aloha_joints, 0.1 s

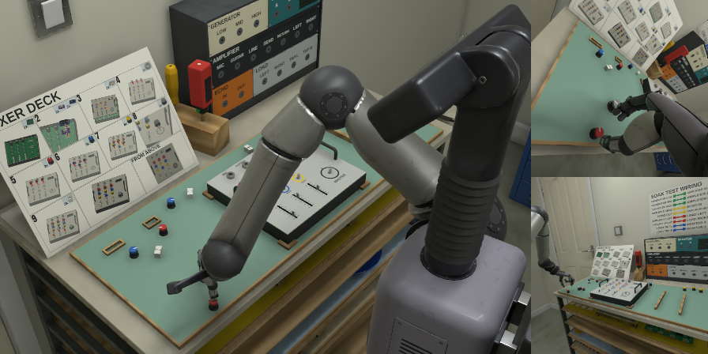R joints 136 -9 36 112 -82 -55 142, 447 -6 68, 0 0 -100, 73 -68 0, 35, tips 13 16 104, 20 63 105, 5 64 105, -8 34 56. Torso joints 727. Base. Camera -58 597 970, 42 -65 -64, -84 -54 0
[2.366, -0.151, 0.629, 1.954, -1.434, -0.961, 2.476, 0.44, 0.013, 0.016, 0.104, 0.020, 0.063, 0.105, 0.005, 0.064, 0.105, -0.008, 0.034, 0.056, 0.727, 0.000, 0.000, 0.000]

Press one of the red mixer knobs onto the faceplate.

[2.323, -0.178, 0.625, 1.939, -1.446, -0.968, 2.530, 0.45, 0.013, 0.015, 0.105, 0.020, 0.064, 0.106, 0.005, 0.064, 0.106, -0.008, 0.034, 0.056, 0.727, 0.000, 0.000, 0.000]
